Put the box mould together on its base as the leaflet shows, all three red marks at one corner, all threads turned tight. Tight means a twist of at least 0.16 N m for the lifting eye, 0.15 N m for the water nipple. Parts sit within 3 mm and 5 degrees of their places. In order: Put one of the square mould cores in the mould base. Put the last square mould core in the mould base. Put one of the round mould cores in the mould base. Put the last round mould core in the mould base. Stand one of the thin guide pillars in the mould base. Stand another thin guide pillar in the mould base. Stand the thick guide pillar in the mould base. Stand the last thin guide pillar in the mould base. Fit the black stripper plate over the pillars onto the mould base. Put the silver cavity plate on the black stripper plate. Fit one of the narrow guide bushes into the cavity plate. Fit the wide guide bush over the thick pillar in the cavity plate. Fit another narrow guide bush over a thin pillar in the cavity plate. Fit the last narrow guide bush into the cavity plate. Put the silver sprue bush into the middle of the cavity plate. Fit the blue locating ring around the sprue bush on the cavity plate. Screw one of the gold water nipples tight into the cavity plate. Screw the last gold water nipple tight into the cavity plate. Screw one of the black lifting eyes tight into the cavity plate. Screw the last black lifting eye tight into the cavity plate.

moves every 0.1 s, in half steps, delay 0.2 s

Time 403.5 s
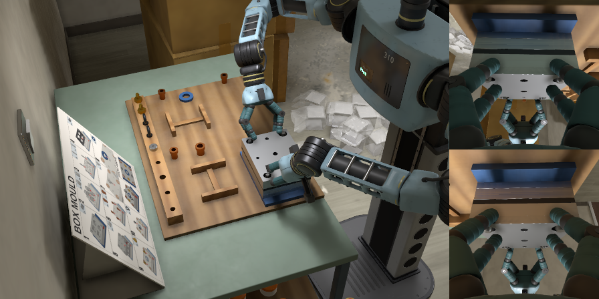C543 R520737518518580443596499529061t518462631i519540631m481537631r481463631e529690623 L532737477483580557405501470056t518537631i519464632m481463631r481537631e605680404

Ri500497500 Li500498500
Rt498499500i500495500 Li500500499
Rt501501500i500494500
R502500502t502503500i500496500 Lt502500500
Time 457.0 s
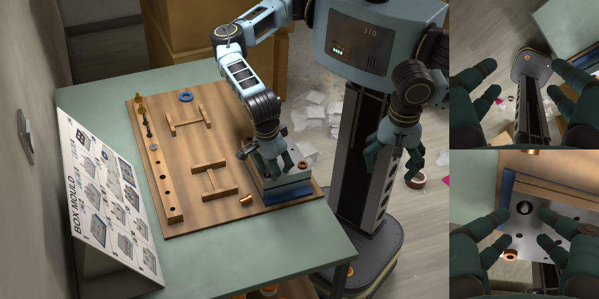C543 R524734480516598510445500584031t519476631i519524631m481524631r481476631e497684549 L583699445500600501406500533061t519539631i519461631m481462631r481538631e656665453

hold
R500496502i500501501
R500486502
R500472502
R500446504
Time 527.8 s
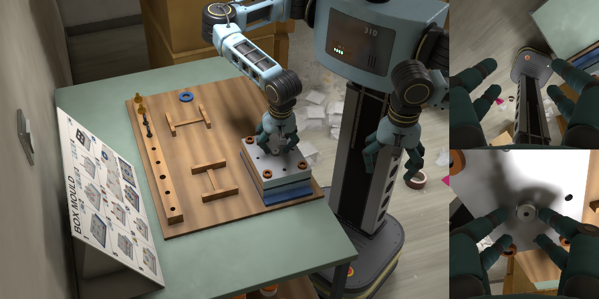C543 R526733502497598519400497496033t519475632i519524631m481523631r481477631e490673558 L583699445500600501406500534061t519539631i519461631m481462631r481538631e656665452

R453466562496510498500t499494499i500507500m500508500r500492500
R434482585494514498500t499494500
R416502609494518498500
R405514622494520500500e456508652
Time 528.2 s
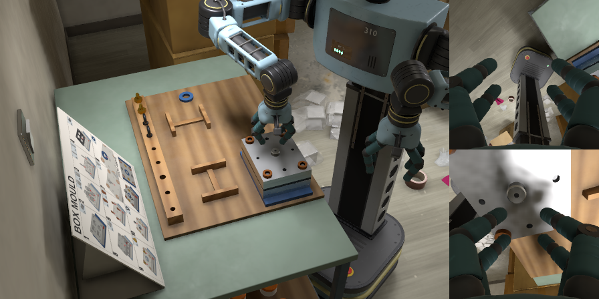C543 R521727508497598518400497500041t519471631i519528631m481528631r481472631e485671568 L583700444500600501406500534061t519539631i519461631m481462631r481538631e656665452

R402522628494522500500e469510665
R400524630494522500500e485510672
R402524632494522498500
R402524632494522500500
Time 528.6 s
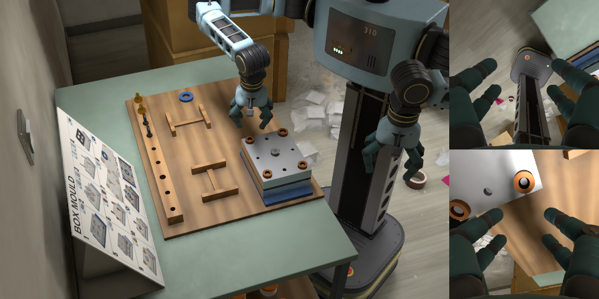C543 R506730526499599513401498511046t518469631i519531631m481531631r481469631e479672594 L583699445500600501406500534061t519539631i519461631m481462631r481538631e656665452

R402526632494522500500
R400526632494522500500
R400526630494522502500
R400526632494522502500
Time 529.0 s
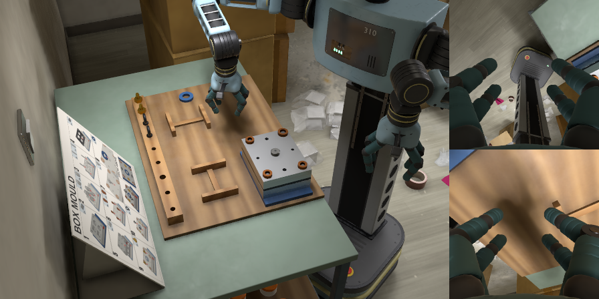C543 R490734547501600509403499523046t518469631i519531631m481531631r481469631e483676622 L583699445500600501406500534061t519539631i519461631m481462631r481538631e656666452

R400526632494522502500
R402526630492522503500
R407530624494522504500
R416534611494520504500
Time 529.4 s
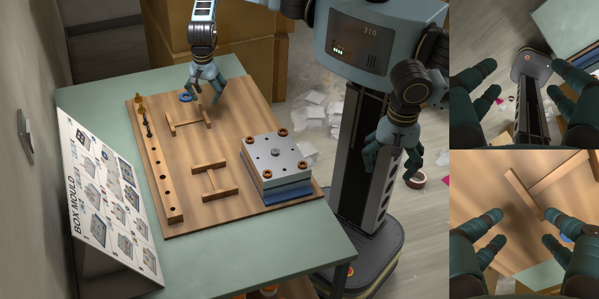C543 R474738567502600504406500535046t518469631i519531631m481531631r481469631e495678641 L583699445500600501406500534061t519539631i519461631m481462631r481538631e656665452

R435534589496514504500
R451528566498510502500e526506520
R473518540500506502500
hold
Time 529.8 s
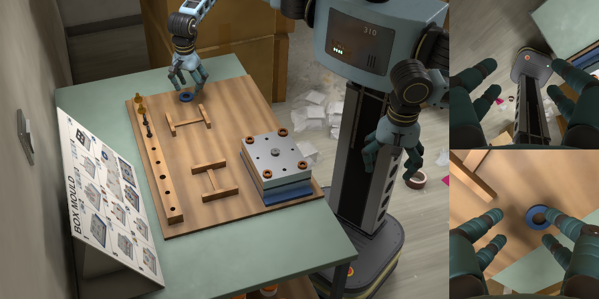C543 R461743584501600500410501544046t518469631i519531631m481531631r481469631e502678648 L582699445500600501406500534061t519539631i519461631m481462631r481538631e656666452

hold
R500500502
hold
hold
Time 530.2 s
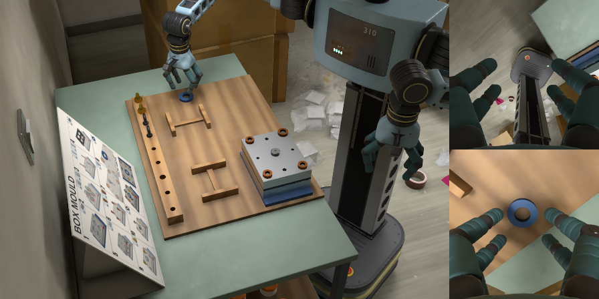C543 R458745588500600500411500546046t518469631i519531631m481531631r481469631e503679649 L582699445500600501406500534061t519539631i519461631m481462631r481538631e656666452

R504514502
R506528502
R506540502
R504544502
R502540502
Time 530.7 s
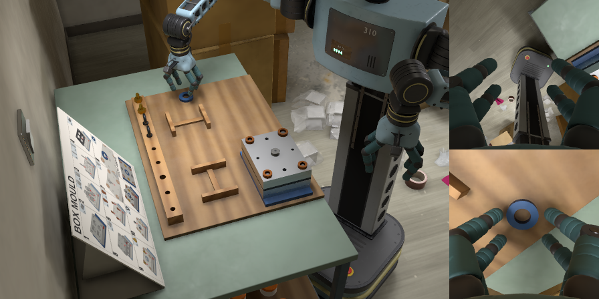C543 R459748588500600500411500546046t518469631i519531631m481531631r481469631e503679648 L582699445500600501406500534061t519539631i519461631m481462631r481538631e656666452

R502532502498500502500
R502520502
hold
hold
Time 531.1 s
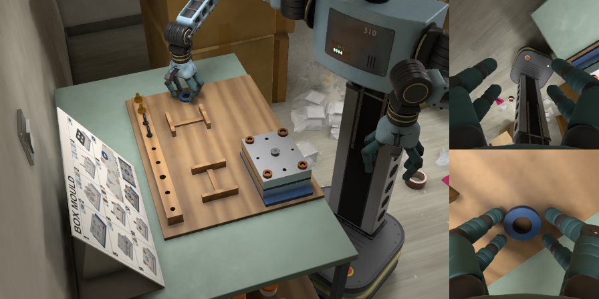C543 R459754588500600500411500546046t518469631i519531631m481531631r481469631e502679648 L582699445500600501406500534061t519539631i519461631m481462631r481538631e656666452

Rt500506500i500494500m500494500r500506500
R502500500t500502500i500498500m500498500r500502500
Rt500505499i500493499m500492499r500507499
Rt500506499i500492499m500492499r500508499
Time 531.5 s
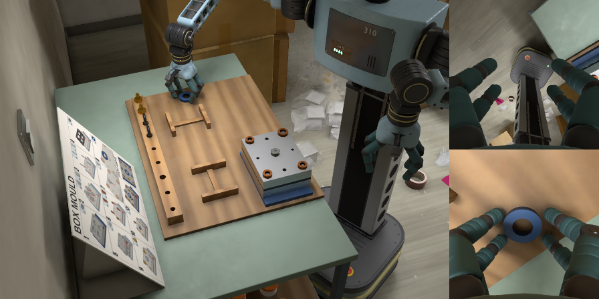C543 R459755588500600500411500546041t518471631i519528631m481529631r481472631e502679648 L583699445500600501406500534061t519539631i519461631m481462631r481538631e656666452

hold
Rt500505499i500494499m500493499r500506499
Rt500505499i500494499m500493499r500505499
Rm500494499r500505499
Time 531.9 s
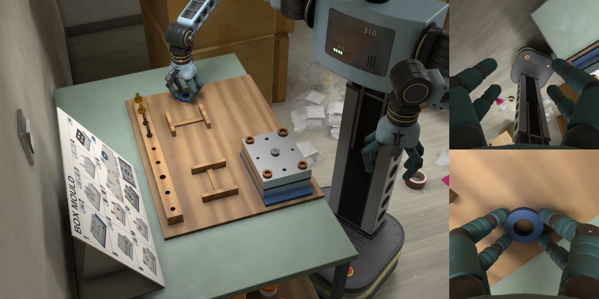C543 R459755588500600500411500546032t518475631i519523630m481524631r481477630e502679648 L582699445500600501406500534061t519539631i519461631m481462631r481538631e656666452

hold
Rr500505499
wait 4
R504500500
R504500498
hold
hold
hold
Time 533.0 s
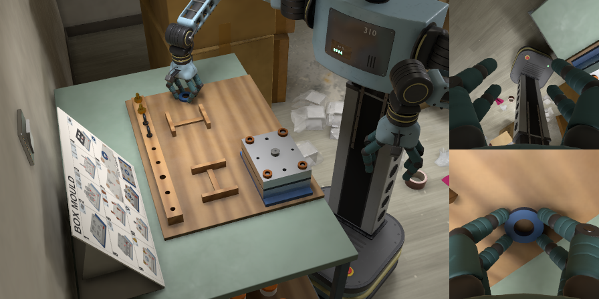C543 R459755588499600500411499546031t518476630i519523631m481523631r481477630e502679648 L582699445500600501406500534061t519539631i519461631m481462631r481538631e656666452

R504488498
R506474496
R515456483
R528448468
R544448444
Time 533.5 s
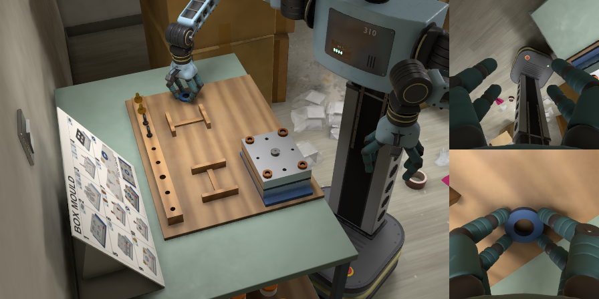C543 R459753587500600500411500546031t518476630i519523631m481523631r481477630e502679648 L582699445500600501406500534061t519539631i519461631m481462631r481538631e656666452

R558452425
R571458406
R580464395
R586468389
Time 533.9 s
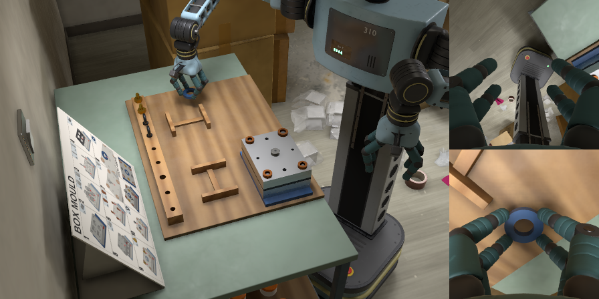C543 R466745578499600500411499546031t518476630i519523631m481523631r481477630e499678645 L583699445500600500406500534061t519539631i519461631m481462631r481538631e656666452

R588470387
R588470387e437488407 Le500500500
R588468387e440482396
R588468389
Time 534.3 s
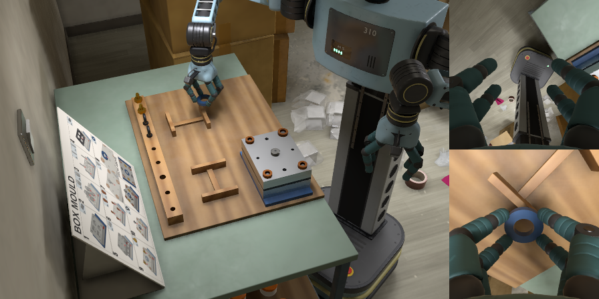C543 R479739560499600500411499546031t518476630i519523631m481523631r481477630e489678633 L582699445500600500406500534061t519539631i519461631m481462631r481538631e656666452

R588468389
R588470387
R587468385
R588468387e483478357
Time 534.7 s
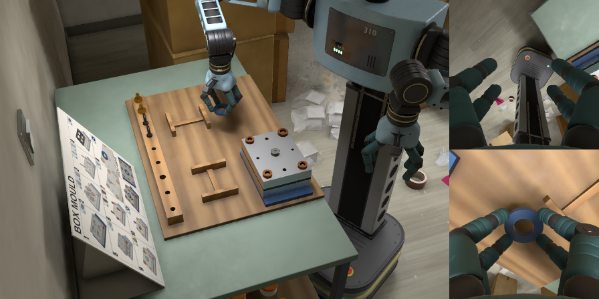C543 R493735541499600501411499546031t518476630i519523631m481523631r481477630e481675614 L582699445500600500406500534061t519539631i519461631m481462631r481538631e656666452

R588468387e495474358
R588468387
R586470387
R584474391
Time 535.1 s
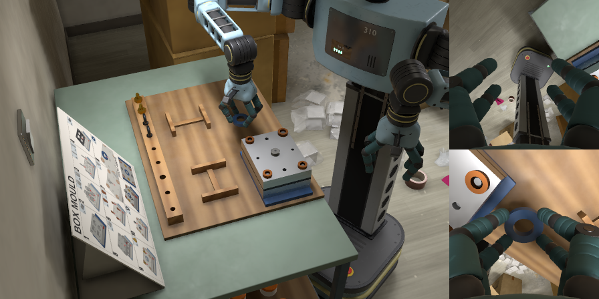C543 R507730523499600501411499546030t519476630i519523631m481523631r481477630e479671590 L583699445500600500406500534061t519539631i519461631m481462631r481538631e656665452

R578480398
R567496413
R553512432
R535524455
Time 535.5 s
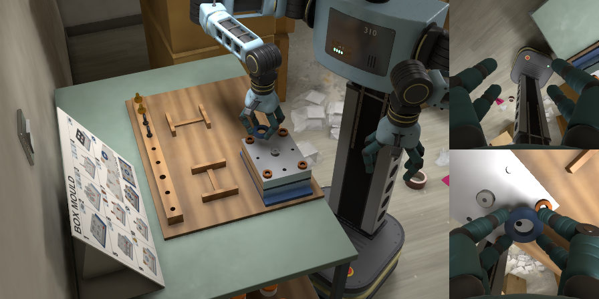C543 R520726505499600501411499546030t519476630i519523631m481523631r481477630e484669570 L583699444500600501406500534061t519539631i519461631m481462631r481538631e656665452

R518528477
R507522491
R502512498
hold
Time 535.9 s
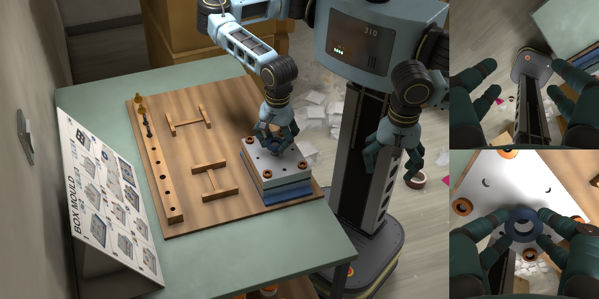C543 R526729497499600501411499546030t519476630i519523631m481523631r481477630e487671563 L583699444500600501406500534061t519539631i519461631m481462631r481538631e656665452

hold
hold
hold
hold
hold
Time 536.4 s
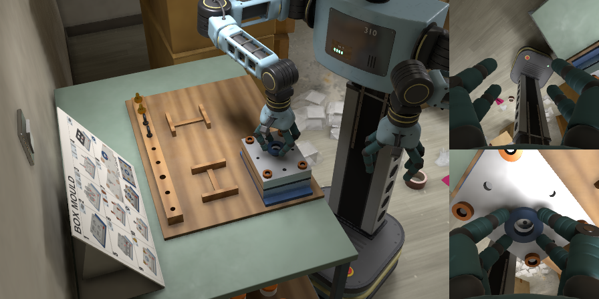C543 R526731497499600500411500546030t519476630i519523631m481523631r481477630e487671563 L583699445500600501406500534061t519539631i519461631m481462631r481538631e656665452

R498498504
R496498506
hold
R498498504
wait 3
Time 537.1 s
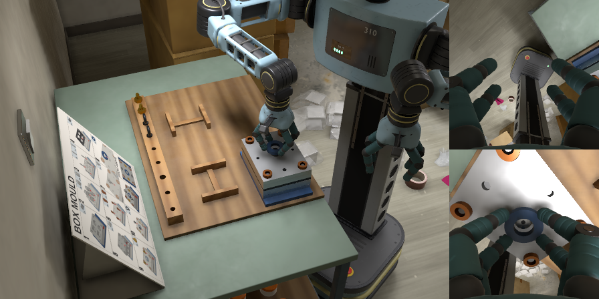C543 R526730497499600500411500546030t519476630i519523631m481523631r481477630e487671563 L583699445500600501406500534061t519539631i519461631m481462631r481538631e656665452

R500502504
R500506504
R500510504
R500512504
R502514504
R500514504
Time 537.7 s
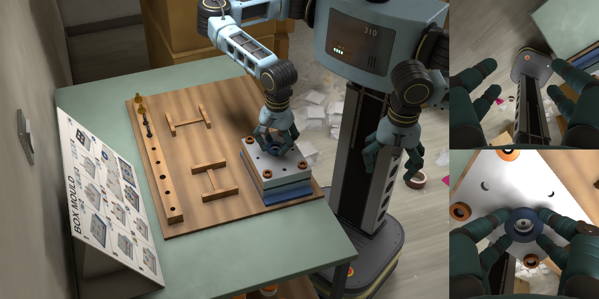C543 R526732497499600500411500546030t519476630i519523631m481523631r481477630e487672563 L583699445500600501406500534061t519539631i519461631m481462631r481538631e656665452

R500514502498500502500
R500512502t500502500i500496499m500497499r500503499
Rt500501500i500499500m500499500r500501500
R500502504500500500500t500498500i500502500m500502500r500498500
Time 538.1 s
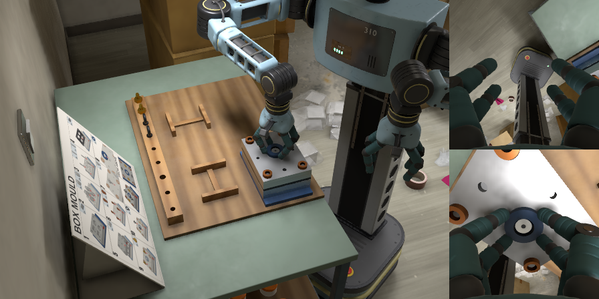C543 R526734497499600500411499546030t519476630i519523631m481523631r481477630e487673563 L583699445500600501406500534061t519539631i519461631m481462631r481538631e656665452

R500500504t500496500i500504500m500504500r500496500
Rt500496500i500504500m500504500r500496500
hold
Ri500503500m500503500r500497500
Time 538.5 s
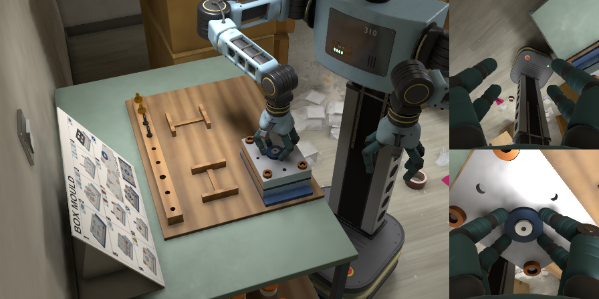C543 R526735497499600499411499546036t519473631i519525631m481525631r481475631e487673563 L583699445500600501406500534061t519539631i519461631m481462631r481538631e656665452

Ri500503500
Rt500499500m500502500
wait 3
R500486502
R498472504
R489454511
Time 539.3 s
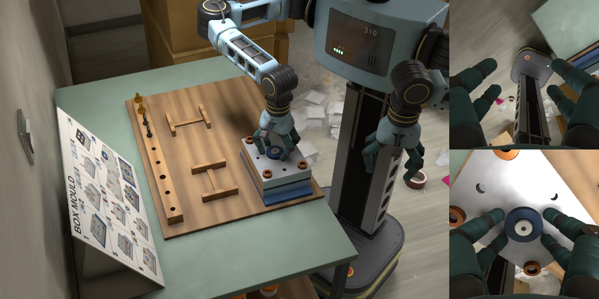C543 R526735497499600500411499546042t519471631i519529631m481529631r481471630e487673563 L583699445500600501406500534061t519539631i519461631m481462631r481538631e656665452

R475444520502498500500t500504500i500496500m500496500r500504500
R451448536504496498500
R426462552508494495500t500504500i500496500m500496500
R401482568510492495500i500495499m500495499r500504499e468494585
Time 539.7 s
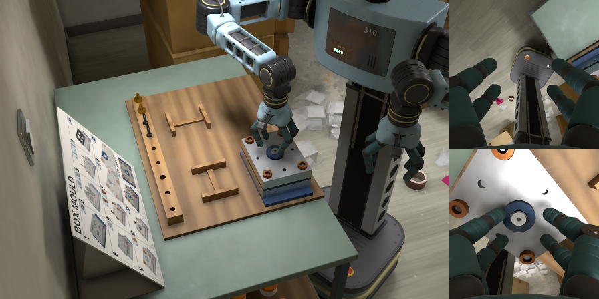C543 R523727500499600500411499545038t519473631i519527631m481527631r481473631e486670567 L583699444500600501406500534061t519539631i519461631m481462631r481538631e656665452

R382496581510492495500t500499500i500500501m500500501r500499500e469500597
R373506590512490495500t500503499i500495499m500495499r500505499
R367510593512490495500t500500501i500501501m500501501r500499501
R365514595514490495500t500503500i500495499m500495499r500504500
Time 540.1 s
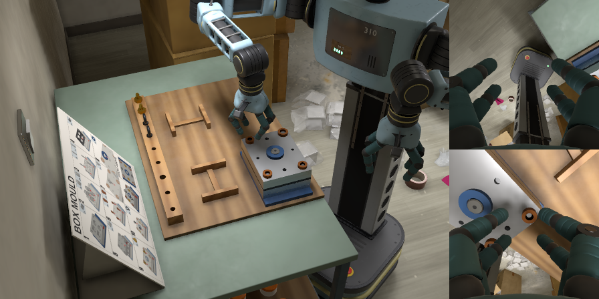C543 R505725511502600505409500541034t519475631i519524631m481524631r481475630e480670582 L583699445500600501406500534061t519539631i519461631m481462631r481538631e656666452

R365514595514490497500t500499501i500502501m500502501r500498501
R365514595514490497500
R365512595514490497500t500499500m500503500
R365512595514490497500i500501500
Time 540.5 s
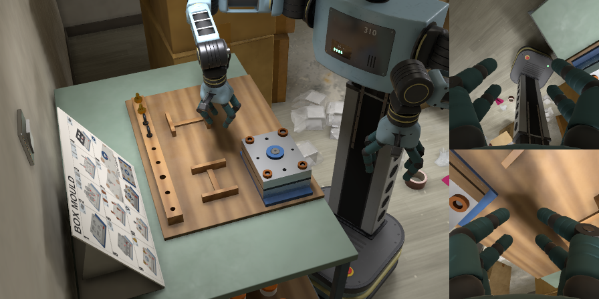C543 R483727526505599512407500536032t519476631i519523631m481523631r481476631e479672596 L583699445500600501406500534061t519539631i519461631m481462631r481538631e656665452

R365512595514488497500e503500538
R365514595512488497500
R363514595512488499500
R365514593514490499500
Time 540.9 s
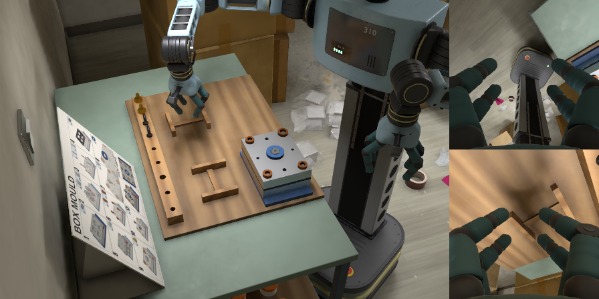C543 R461729541507598519405501530033t519475631i519524631m481525631r481475631e479673604 L583699445500600501406500534061t519539631i519461631m481462631r481538631e656666452

R367514593514490499500
R376518586514490499500
R388524579512490501500
R413524563510492501500
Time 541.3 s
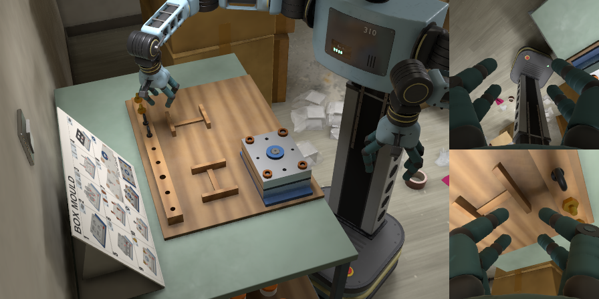C543 R440732555508596525403501525033t519475631i519524631m481525631r481475631e479674605 L582699445500600500406500534061t519539631i519461631m481462631r481538631e656666452

R437522547
R462514527
hold
hold
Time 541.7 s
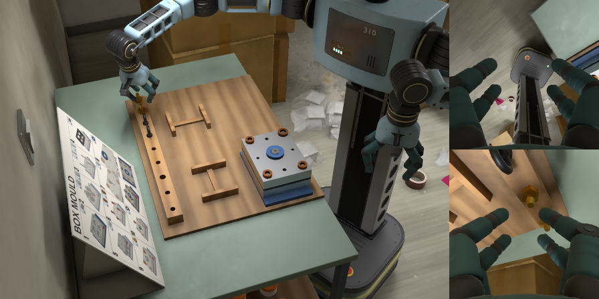C543 R428735564508595529402501522033t519475631i519524631m481525631r481475631e479676601 L582699445500600500406500534061t519539631i519461631m481462631r481538631e656666452

hold
hold
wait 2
R504498500
hold
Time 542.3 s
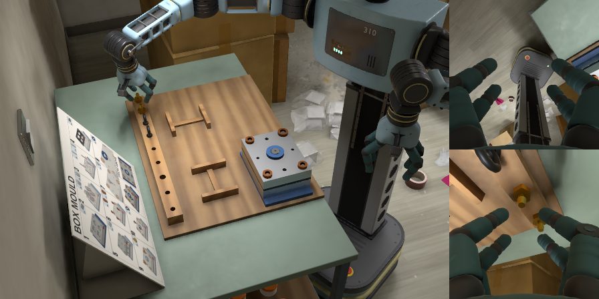C543 R427736564507595530402500522033t519475631i519524631m481525631r481475631e479676601 L582699445500600501406500534061t519539631i519461631m481462631r481538631e656666452

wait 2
R506512502500498500500
R506526504
R506540504
R504546504
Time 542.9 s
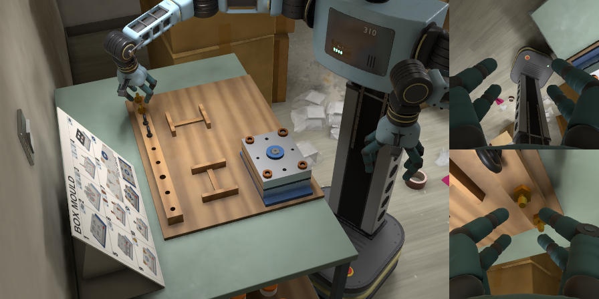C543 R427736564506595530402500521033t519475631i519524631m481525631r481475631e479676601 L583699445500600501406500534061t519539631i519461631m481462631r481538631e656666452

R504542502
R504532502
R504520502
hold
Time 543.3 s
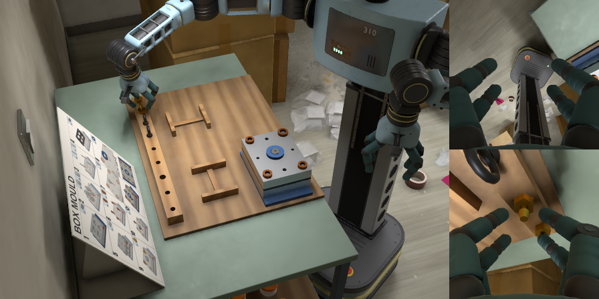C543 R427744565507595530402500521033t519475631i519524631m481525631r481475631e479679601 L582699445500600501406500534061t519539631i519461631m481462631r481538631e656666452

hold
Rt500505500i500495500m500495500r500505500
Rm500491500
Ri500495500m500496500
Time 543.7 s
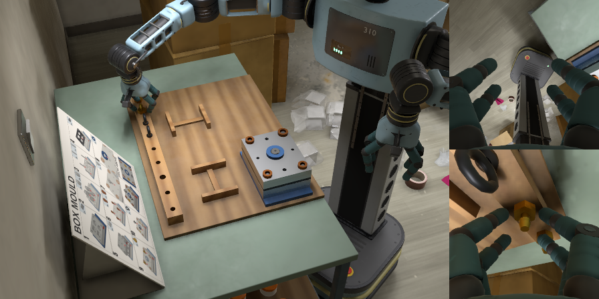C543 R428746565506595530402500521033t519475631i519524631m481525631r481475631e479679601 L583699445500600501406500534061t519539631i519461631m481462631r481538631e656666452

Rt499500500i500494499m500496500r500505500
Rt500500499i500493499m500496500r500505500
hold
hold
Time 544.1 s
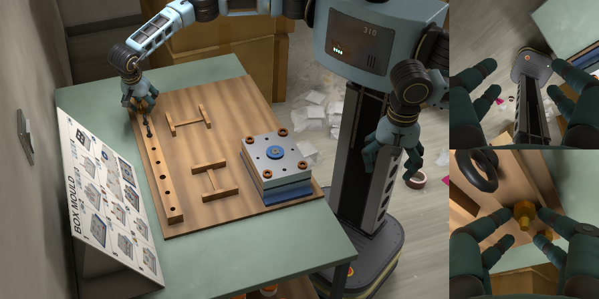C543 R428745565506595530402500521028t518478631i519523632m481519631r481481631e479679601 L583699445500600501406500534061t519539631i519461631m481462631r481538631e656666452

Rt500499500
Rt500501500i500495498m500498499r500503499
Rt500506499i500488496m500492497r500509497
Rt500510497i500482494m500486494r500515494
Rt500511497i500482494m500486494r500514494
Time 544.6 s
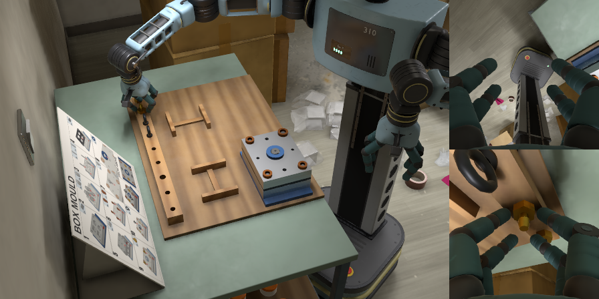C543 R427745565506595530402500521027t518478631i519521631m481514630r481486630e479679601 L582699445500600501406500534061t519539631i519461631m481462631r481538631e656666452

Rt500509497i500486495m500490496r500510496
Ri500486495m500492497
Rr500507497
hold
hold
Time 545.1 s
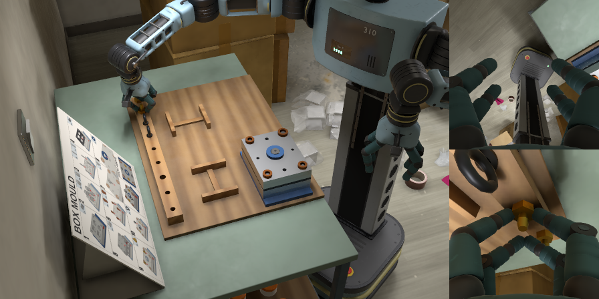C543 R428745565506595530402500521018t518482630i519516630m481506628r481494628e479679601 L582699445500600501406500534061t519539631i519461631m481462631r481538631e656666452

hold
R502484502
R504470500
R513452493500498500500
R527444484500494500500
R546446466500486500500
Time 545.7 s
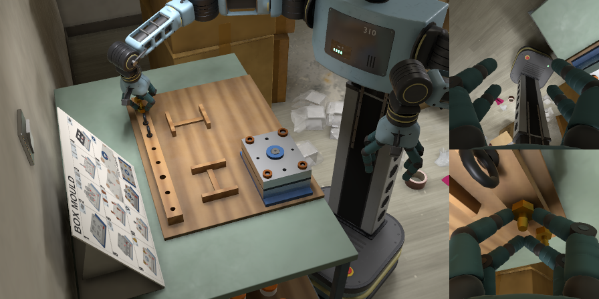C543 R428742564506595530402500521018t518482630i519516630m481506628r481494628e479678601 L582699445500600501406500534061t519539631i519461631m481462631r481538631e656666452

R566454451500480500500
R587468435500474500500e500482498
R604478422500470498500e499486488
R614484415500468498500e498488476
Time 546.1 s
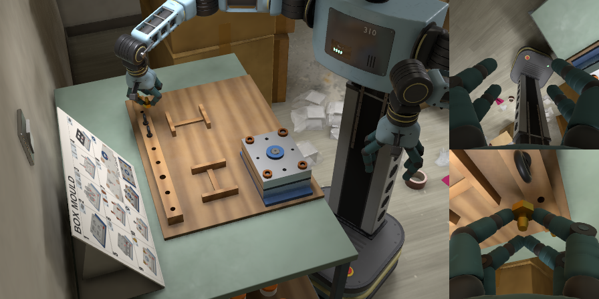C543 R437734557503595530401499511018t518482630i519516630m481506628r481494628e479675604 L582699445500600501406500534061t519539631i519461631m481462631r481538631e656666452

R618486413500466498500e497492464
R619486410500466498500e499488456
R619488410500466498500e500490446
R619488410500466498500
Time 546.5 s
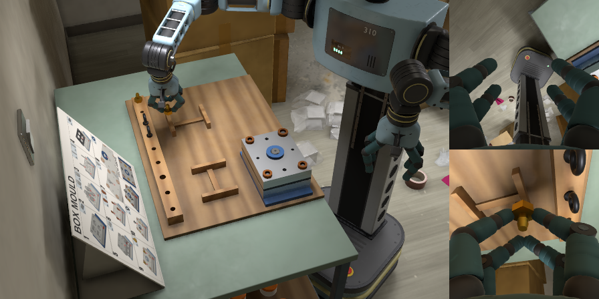C543 R454732543497595531400499492018t518482630i519516630m481506628r481494628e479673600 L583699445500600501406500534061t519539631i519461631m481462631r481538631e656665452

R619488410500466498500
R619486410500466498500
R619488410500466498500
R619488408500466498500
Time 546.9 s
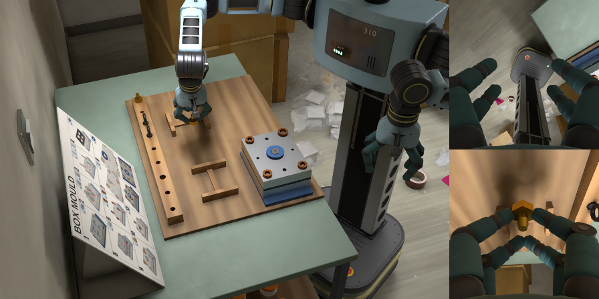C543 R473730529491595530404499473018t518482630i519516630m481506628r481494628e479672589 L583699445500600501406500534061t519539631i519461631m481462631r481538631e656666452

R619488408498466498500
R619488408498466498500
R619488410498464498500e544478396
R617488411500464500500e556470393
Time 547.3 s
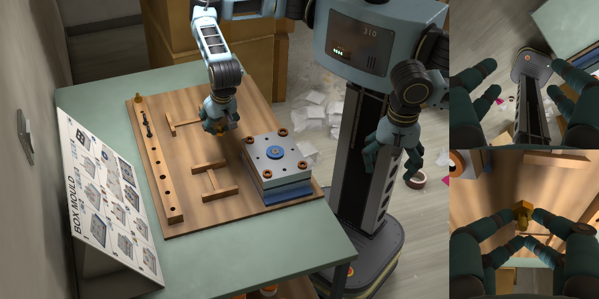C543 R492728513486595528410500456018t518482630i519516630m481506628r481494628e483671573 L583699445500600501406500534061t519539631i519461631m481462631r481538631e656666452

R617488411500466500500e566474393
R615488411498466500500e572484398
R614492413498468498500
R602502424498470498500
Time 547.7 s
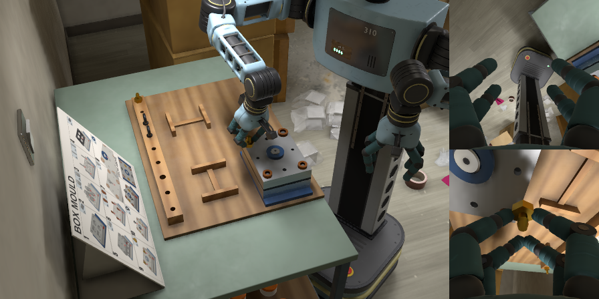C543 R511726499481595525421500439018t518482630i519516630m481506628r481494628e493667556 L583699445500600501406500534061t519539631i519461631m481462631r481538631e656665452

R585512435498474498500
R563520455498480500500
R542522471
R521518486498494500500
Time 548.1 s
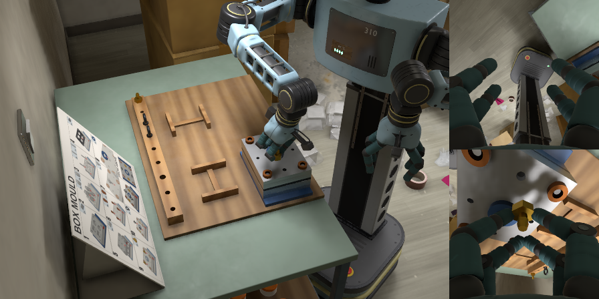C543 R525728487477595522431500428018t518482630i519516630m481506628r481494628e504668544 L583699444500600501406500534061t519539631i519461631m481462631r481538631e656666452

R510510495
R502504500498498498500
hold
hold
